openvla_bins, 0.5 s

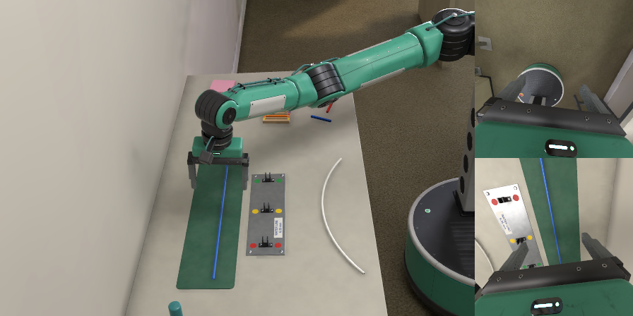R -43 60 1478, 2 79 61, -100 -3 6, 110. L 726 9 1410, 9 80 60, -99 3 10, 110. Camera 1840, -8 -80 -60

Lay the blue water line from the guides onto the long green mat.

done
